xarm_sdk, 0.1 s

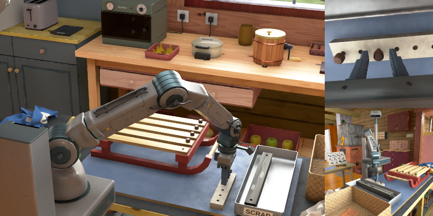R 467 -441 65, 0 0 -100, -100 -2 0, 36. Base. Camera -1158 -787 1117, 85 32 -42, 35 -94 1
arm.set_servo_cartesian([467.0, -441.0, 65.1, -179.9, 0.0, -89.1])
arm.set_gripper_position(280)
base.move(0.0, 0.0, 0.0)

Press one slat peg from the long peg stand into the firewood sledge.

arm.set_servo_cartesian([467.4, -441.0, 64.6, -179.8, 0.0, -89.1])
